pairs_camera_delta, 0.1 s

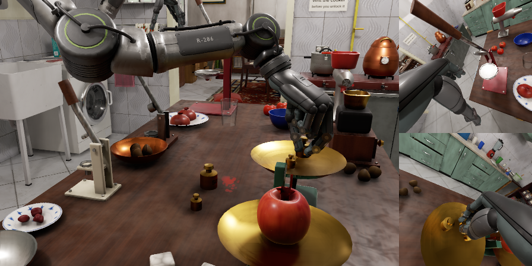R 222 27 728, 1 95 32, 82 18 -54, 4, tips 17 43 148, 29 65 150, 7 66 149, -12 51 67, -26 49 60. L -136 -456 1482, 0 95 32, -90 14 -40, 114, tips 18 13 147, 25 -124 148, 5 -124 149, -15 -125 145, -33 -123 122. Camera 403, -1 -95 -32

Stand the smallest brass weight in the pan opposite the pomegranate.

R: position x=+0 y=+5 z=+1 rotation rx=-0.7 ry=+0.4 rz=-1.3 grip=-4 thumb thumb_x=+2 thumb_y=+13 thumb_z=-4 index index_x=-2 index_y=-8 index_z=-3 middle middle_x=+0 middle_y=-5 middle_z=-2 ring ring_x=+0 ring_y=-1 ring_z=+0 little little_x=+0 little_y=+0 little_z=+0 | L: position x=+0 y=+0 z=+0 rotation rx=+0.0 ry=+0.0 rz=-0.1
